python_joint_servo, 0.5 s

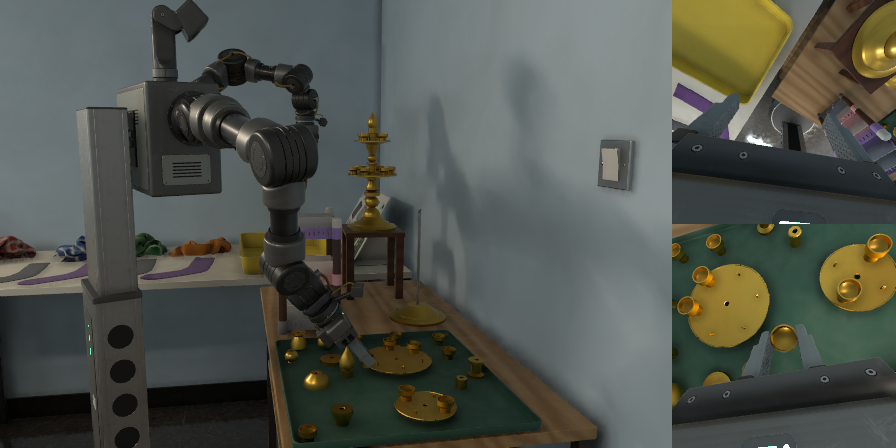R joints 13 84 -95 108 36 -34 92, 292 -587 69, 60 -23 -77, -35 -94 0, 31. L joints 124 22 -125 84 -72 33 148, 587 243 438, 0 0 -100, 0 -100 0, 110. Torso joints 845. Base. Camera -354 -1553 545, 50 85 -16, 86 -51 0
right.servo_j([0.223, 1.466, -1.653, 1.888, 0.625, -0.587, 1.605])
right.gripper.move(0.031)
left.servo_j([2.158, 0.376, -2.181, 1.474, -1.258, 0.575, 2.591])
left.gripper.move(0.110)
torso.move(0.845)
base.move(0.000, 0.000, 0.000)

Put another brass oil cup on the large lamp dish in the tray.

right.servo_j([0.365, 1.366, -1.612, 1.855, 0.438, -0.587, 1.543])
right.gripper.move(0.001)
left.servo_j([2.158, 0.377, -2.181, 1.476, -1.258, 0.574, 2.592])
